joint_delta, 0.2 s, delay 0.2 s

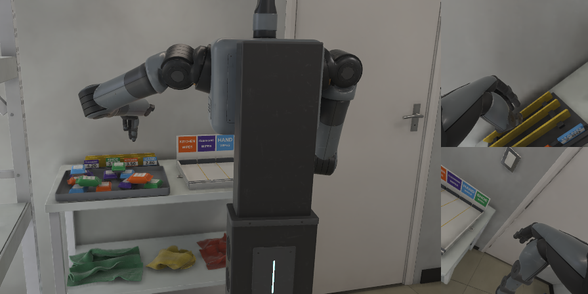R joints 9 -3 14 143 3 -114 -10, 424 -315 251, 0 0 -100, 100 0 0, 96, tips 17 -13 122, 29 106 123, 6 107 125, -18 107 121. L joints 26 65 -36 90 39 -45 44, 665 415 131, 12 2 -99, -98 -13 -12, 12, tips 18 -32 123, 25 -60 124, 6 -61 124, -13 -40 66. Torso joints 759. Base. Camera -1057 233 511, 97 -11 -24, -10 -99 2

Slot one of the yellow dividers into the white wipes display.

R500500501500500500500500 L517458482357522596430502t499500501i500498500m500499500r500500501 B500500500
